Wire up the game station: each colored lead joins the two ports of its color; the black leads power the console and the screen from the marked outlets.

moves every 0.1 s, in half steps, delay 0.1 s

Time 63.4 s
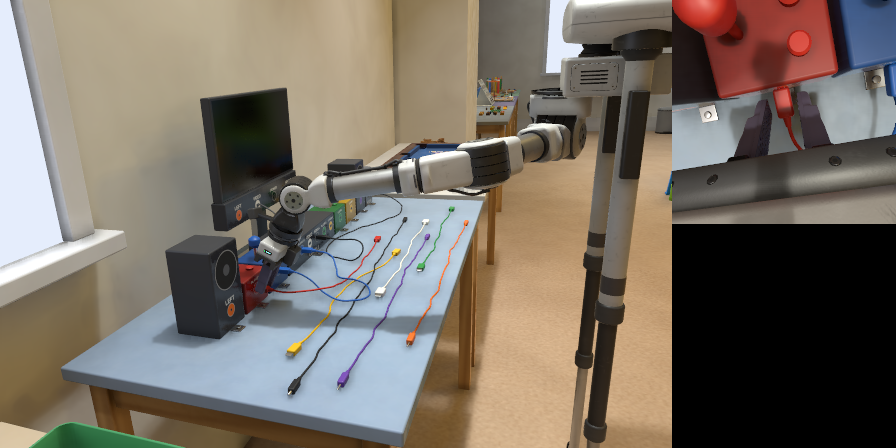C517 R454617511460591514533500594028e567550495

R529466501500506500500
R544460520500516500500
R554464542500526500500e539474470
R561474565500534500500e534480474
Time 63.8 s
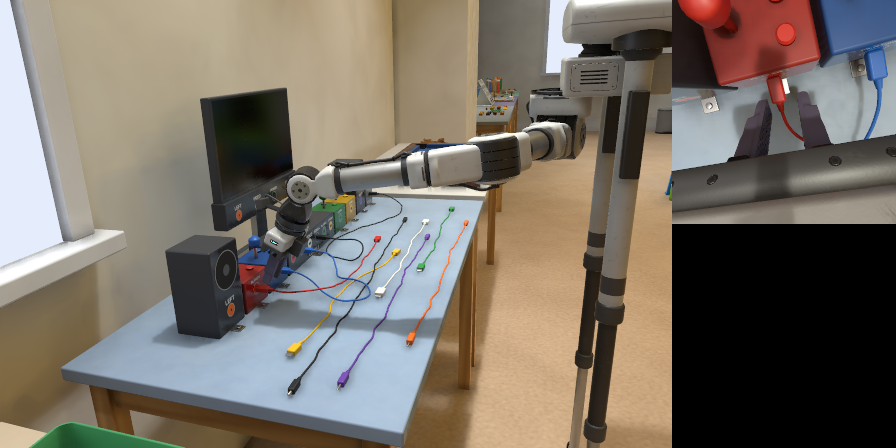C517 R460611512461591516538500593028e572547491

R564484580498538499500e529488480
R563494589501538498500e520494486
R559498592501540498500
R557500591501540498500
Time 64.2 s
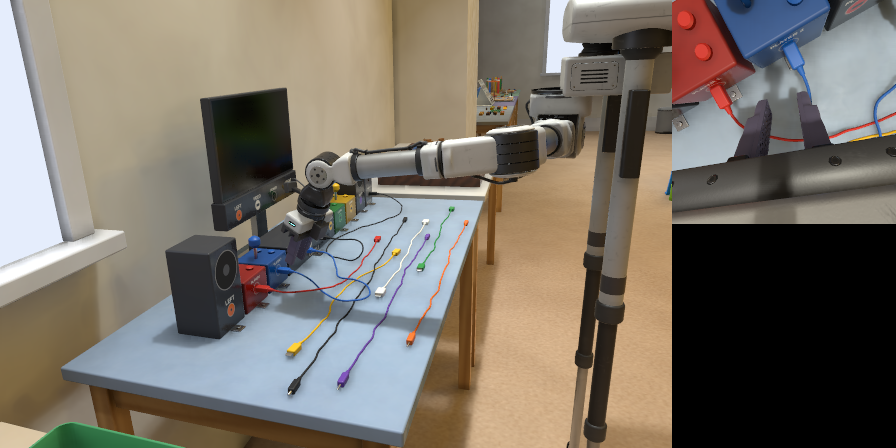C517 R472607528466591525560501580028e578544486

R556500592500540500500e504504498
R558500593500538500500e500500500
R558500593501538498500e492500505
R558500593501540498500e489502507
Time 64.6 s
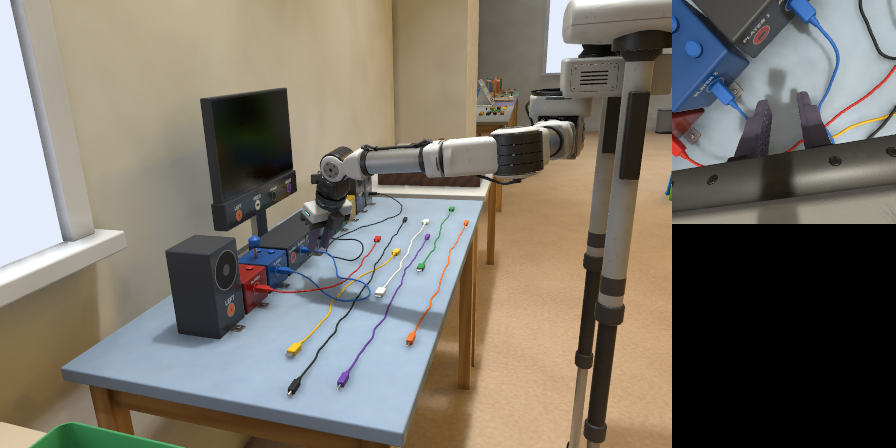C517 R484607546474591533579501561028e579544486

R556502592501540498500e485508510
R556500592500538500500e480508514
R556498592500538500500e475506518
R557500591500540500500e470506522
